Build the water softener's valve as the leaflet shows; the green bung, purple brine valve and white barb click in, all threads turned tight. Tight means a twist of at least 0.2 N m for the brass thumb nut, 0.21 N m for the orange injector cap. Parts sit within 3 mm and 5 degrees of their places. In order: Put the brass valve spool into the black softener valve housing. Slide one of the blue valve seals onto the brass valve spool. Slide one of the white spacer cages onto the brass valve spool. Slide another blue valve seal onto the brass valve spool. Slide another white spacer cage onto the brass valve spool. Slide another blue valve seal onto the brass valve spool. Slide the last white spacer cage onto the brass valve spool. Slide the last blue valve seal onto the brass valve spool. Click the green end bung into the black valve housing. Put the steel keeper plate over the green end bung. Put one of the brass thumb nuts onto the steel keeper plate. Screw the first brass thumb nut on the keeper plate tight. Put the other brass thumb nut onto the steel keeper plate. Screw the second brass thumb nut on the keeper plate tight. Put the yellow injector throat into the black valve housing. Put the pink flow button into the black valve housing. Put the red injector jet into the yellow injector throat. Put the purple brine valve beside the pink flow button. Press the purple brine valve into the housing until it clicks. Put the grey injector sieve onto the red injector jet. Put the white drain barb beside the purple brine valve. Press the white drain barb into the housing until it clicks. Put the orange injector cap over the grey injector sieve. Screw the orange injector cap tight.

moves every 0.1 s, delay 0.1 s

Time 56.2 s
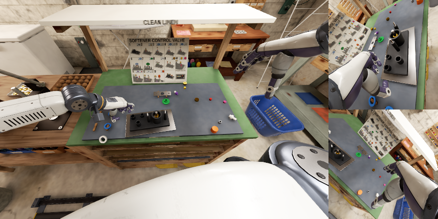C552 R565551315500600500469500595096t515488623i521606624m504606625r487607622l472604602e638539254 L448617327501600500427501432030t515484607i516422607m506456574r490460566l479461560e372549259 E482553

L443533494
L451529495
L465522497
L477515498500500501500
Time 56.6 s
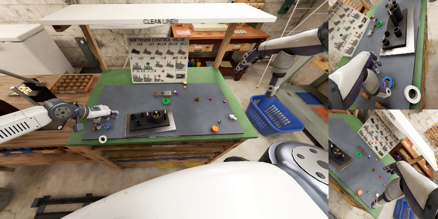C552 R565550315500600500469500595096t515488623i521606624m504606625r487607622l472604602e638538254 L427628325501600500427501432030t515484607i516422607m506456574r490460566l479461560e366554246 E482553

L490507499
L497503500
hold
hold
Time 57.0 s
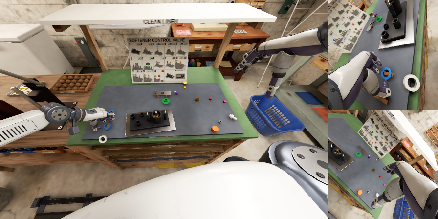C552 R565550315500600500469500595096t515488623i521606624m504606625r487607622l472604602e638538254 L423631324500600500427500432030t515484607i516422607m506456574r490460566l479461560e365556243 E482553

hold
L500504500
L501509500
L501512500
L501511500
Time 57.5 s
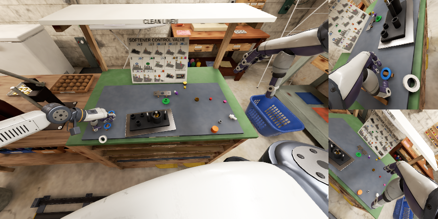C552 R565550315500600500469500595096t515488623i521606624m504606625r487607622l472604602e638538254 L423633324500600500427500432030t515484607i516422607m506456574r490460566l479461560e365557243 E482553

L500508500
hold
hold
hold
